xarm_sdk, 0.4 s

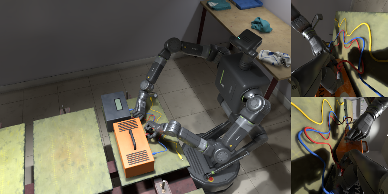R 650 -55 46, 68 4 -73, -5 100 0, 2, tips 18 34 106, 19 58 108, 6 45 62, -10 43 56, -22 42 50. L 600 87 46, 67 3 -74, -3 100 0, 2, tips 17 -34 106, 18 -57 108, 6 -45 63, -10 -43 55, -22 -42 51. Base. Camera 824 905 1286, -17 -66 -73, -97 25 1
right.set_servo_cartesian([650.4, -54.9, 45.9, 179.6, 43.3, -177.6])
right.set_gripper_position(19)
right.move_thumb(18.0, 34.3, 106.1)
right.move_index(19.0, 57.8, 107.8)
right.move_middle(6.3, 45.1, 62.4)
right.move_ring(-10.1, 42.9, 55.7)
right.move_little(-22.0, 42.1, 50.4)
left.set_servo_cartesian([599.9, 87.2, 45.6, 179.8, 42.2, -178.2])
left.set_gripper_position(19)
left.move_thumb(16.6, -34.0, 106.2)
left.move_index(18.3, -57.5, 108.4)
left.move_middle(6.5, -44.9, 62.7)
left.move_ring(-10.0, -43.0, 55.5)
left.move_little(-21.8, -41.6, 50.6)
base.move(0.0, 0.0, 0.0)

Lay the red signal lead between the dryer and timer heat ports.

right.set_servo_cartesian([654.2, -55.1, 46.9, 179.7, 43.3, -177.6])
right.set_gripper_position(0)
right.move_thumb(19.3, 47.2, 100.1)
right.move_index(21.3, 46.7, 100.6)
right.move_middle(6.4, 44.4, 63.1)
right.move_ring(-10.1, 42.5, 55.9)
right.move_little(-21.3, 41.4, 50.3)
left.set_servo_cartesian([603.9, 87.8, 46.5, 179.7, 42.8, -178.2])
left.set_gripper_position(0)
left.move_thumb(17.8, -49.0, 98.1)
left.move_index(21.3, -43.5, 99.2)
left.move_middle(6.5, -44.9, 63.0)
left.move_ring(-10.3, -42.5, 55.6)
left.move_little(-21.4, -41.6, 50.6)
